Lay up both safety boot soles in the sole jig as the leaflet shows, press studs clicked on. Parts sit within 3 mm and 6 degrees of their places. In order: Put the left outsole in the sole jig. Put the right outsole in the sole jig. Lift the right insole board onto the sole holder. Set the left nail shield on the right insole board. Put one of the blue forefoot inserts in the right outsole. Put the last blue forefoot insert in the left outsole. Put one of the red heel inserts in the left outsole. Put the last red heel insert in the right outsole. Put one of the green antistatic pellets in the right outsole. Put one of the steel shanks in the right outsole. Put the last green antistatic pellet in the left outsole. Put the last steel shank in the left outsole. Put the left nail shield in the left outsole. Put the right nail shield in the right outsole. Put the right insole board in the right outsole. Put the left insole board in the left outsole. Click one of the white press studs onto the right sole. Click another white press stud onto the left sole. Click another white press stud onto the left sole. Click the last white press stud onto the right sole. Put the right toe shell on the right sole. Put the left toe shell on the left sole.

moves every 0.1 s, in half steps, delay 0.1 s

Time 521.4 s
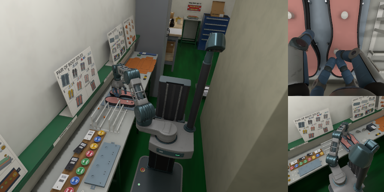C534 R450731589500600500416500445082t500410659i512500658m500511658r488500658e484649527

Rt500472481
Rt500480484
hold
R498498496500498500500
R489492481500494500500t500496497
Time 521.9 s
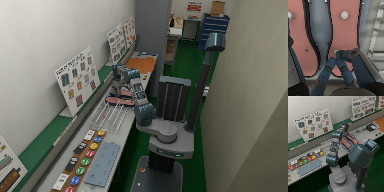C534 R450731589500600500416500445115t500378639i512500658m500511658r488500658e484649527

R480482461500488500500
R468470430500486500500
R463462408498488500500
R464460392498492498500
R470462387
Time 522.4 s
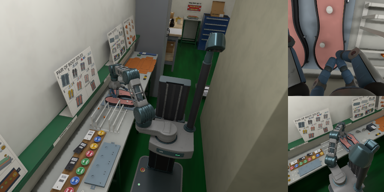C534 R443724573500600500422500437119t500374636i512500658m500511658r488500658e482642513

R474468383500500500500
R476474383502502500500
R474480383502500500500
R472486383502496502500
R474492381502492504500
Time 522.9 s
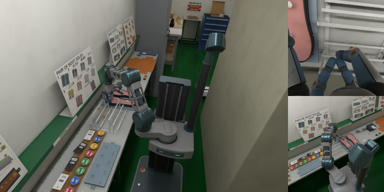C534 R436718543499600501422500437119t500374636i512500658m500511658r488500658e485634489

R474496381502490504500
R470500381502488506500
R468504381502486508500
R466506382505484512500
R464506386505484516500
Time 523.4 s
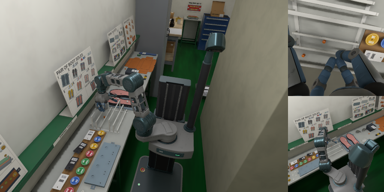C534 R428717512493600504429498429119t500374636i512500658m500511658r488500658e490630469

R460504392507488520500
R461502404507492524500
R468500430505494522500
R478498457503496516500
R489498481
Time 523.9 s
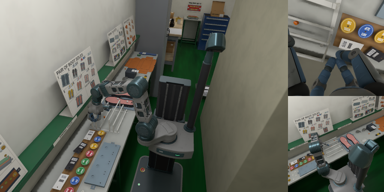C534 R418718489476597509437491423119t500374636i512500658m500511658r488500658e496628457

hold
hold
hold
R491500484505496510500
R484502467509490520500
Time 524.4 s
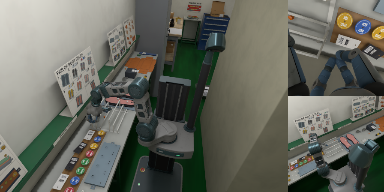C534 R417718487473596509437490423119t500374636i512500658m500511658r488500658e497628456

R478506459511490525500
R474512463509492524500
R468516466507494522500
R464518464507496522500
R462520464509496524500
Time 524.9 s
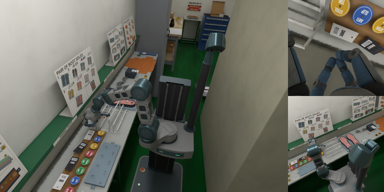C534 R409721477454588514446484417119t500374636i512500658m500511658r488500658e499628450

R464522466509498524500
R462522466507498522500
R464522466507496522500
R462522466509496522500
R464522468509498522500
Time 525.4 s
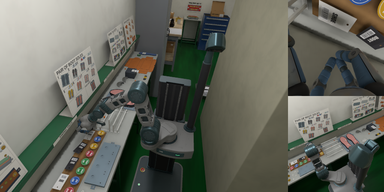C534 R399726469437576518452480415119t500374636i512500658m500511658r488500658e493630446

R465520478505498516500
R466520494503500510500
R465522516500502502500
R465524528496502496500
R470522540493506490500
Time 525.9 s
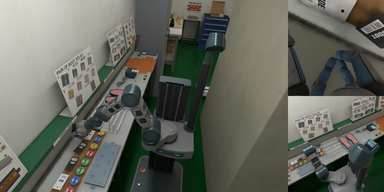C534 R390731467431570520454479414119t500374636i512500658m500511658r488500658e484635447

R476518545491510488500
R484514547489510489500
R491512553489510489500
R497514554487510489500
R501516550485508489500
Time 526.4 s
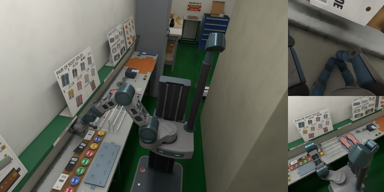C534 R385736479440578519445477420119t500374636i512500658m500511658r488500658e477638456

R502514542490504491500
R504510532494502494500
R501504514496500496500
hold
R500500500
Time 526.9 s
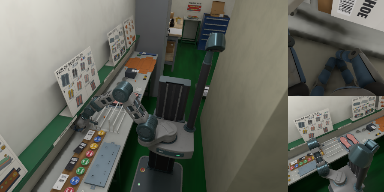C534 R386739487446583515441475424119t500374636i512500658m500511658r488500658e474639462

hold
hold
R500504500
R500506500
R500510498
R502510498
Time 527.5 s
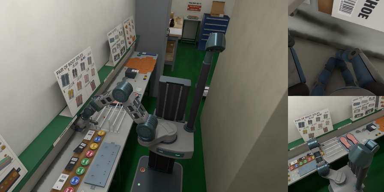C534 R386740487446583515441475423119t500374636i512500658m500511658r488500658e474639462

R502510498
R500508500
hold
Rt500501500
Rt500503502
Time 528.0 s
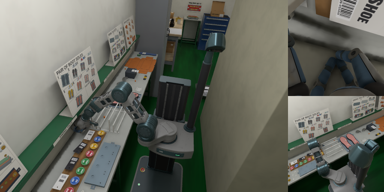C534 R386742487446583515441475423119t500374636i512500658m500511658r488500658e473640462

Rt500505503
Rt500501501
R500502498t500496496
Rt500490491
R500502498t500490491
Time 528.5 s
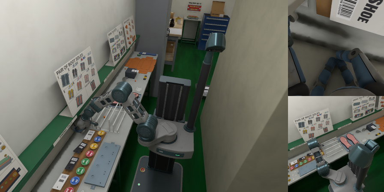C534 R386741487446583515441475423115t500378639i512500658m500511658r488500658e473640462

R502504496498500502500
R499504490498496504500
R499500482498492504500t500502502
R499496474500490506500t500505505
R500496468502488508500
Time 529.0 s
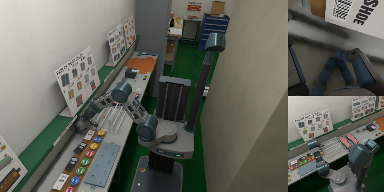C534 R386742484444582512444473421122t500370632i512500658m500511658r488500658e474640461

R500498466503484510500t500502502
R500498466503484510500t500501501
R502498466503484510500t500502501
R502498464503484510500t500502502e509502490
R498496466501486510500t500502501
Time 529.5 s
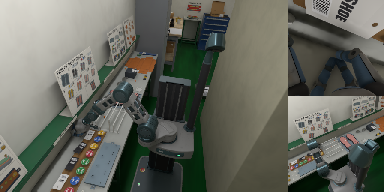C534 R386741475436576506458472414117t500376637i512500658m500511658r488500658e476639459

R496496466499488510500t500498498
R494494466497490510500t500498498
R492494466496490508500t500496497
R492496468498490506500
R494498468498490504500
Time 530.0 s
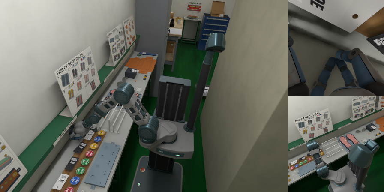C534 R384740466430571499469468411119t500374636i512500658m500511658r488500658e476639458

R495498474498492504500
R497498482498494502500
R498500492500496502500
R500500498
hold
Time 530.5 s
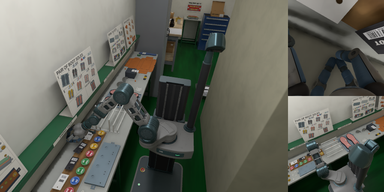C534 R383739461428569494475467409119t500373636i512500658m500511658r488500658e476640457

hold
hold
R502492500
R506484500
R508480500
R506482498
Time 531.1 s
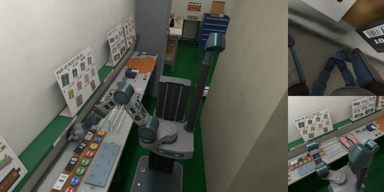C534 R384737461428569494475466409119t500373636i512500658m500511658r488500658e478638457

R504490498
hold
hold
hold
Rt500509508i508500500m500508500r492500500
Rt500525518
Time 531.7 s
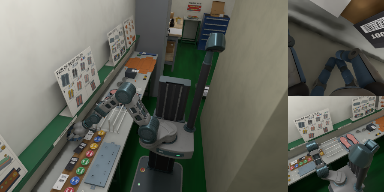C534 R385735461428569494475466409119t500374636i512500658m500512658r488500658e479637456

Rt500524516i508500500m500508500r492500500
Rt500530515i508500499m500508499r492500499
Rt500535512i508500499m500508499r492500499
Rt500535509i508500499m500508499r492500499
Rt500536505i507500500m500508500r493500500
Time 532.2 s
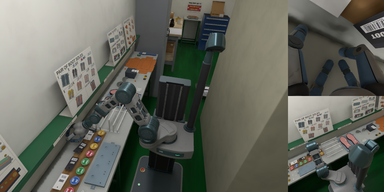C534 R385735461428569494475466409085t500420661i524500658m500524657r476500657e479637456

Rt500535500r495500500
Rt500528497
Rt500520495m500501500
Rt500512495
hold
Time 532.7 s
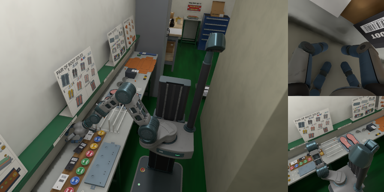C534 R385735461428569494475466409046t500465660i530500658m500530657r470500657e479637456

hold
R503500512498510500500
R505500524496520498500
R510500534492532498500
R512498541490540499500
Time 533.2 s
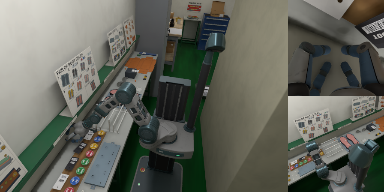C534 R385736464428569500466465413042t500470658i530500658m500530657r470500657e480637455

R514498545490544499500
R512498547492544498500
R510502548492544496500
R510502548490544497500
R510502548490544499500
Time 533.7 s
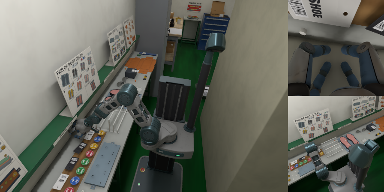C534 R389736477433572520436458435042t500470658i530500658m500530657r470500657e481637451

R511504550492544498500
R510506548492544496500
R508508548492544496500
R508508548492544498500
R508506544492542498500
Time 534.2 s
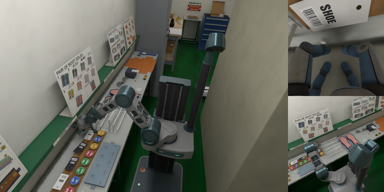C534 R392737490446575538416456469042t500470658i530500658m500530657r470500657e477640450

R506504534494532498500
R503504524496520498500
R503502512498510500500
hold
R500500500
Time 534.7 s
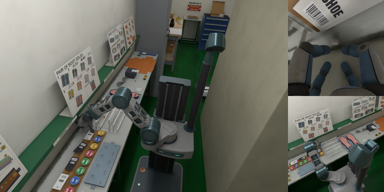C534 R393738497456578545411455489042t500470658i530500658m500530657r470500657e474642451

hold
hold
hold
R498508504t500498500i502500500m500501500r499500500
R494518508
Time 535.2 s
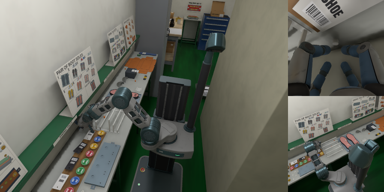C534 R393739497456578545411456489042t500469658i530500658m500531657r469500657e474643451

R494522508
R496518504m500501500r499500500
R500510500
hold
hold
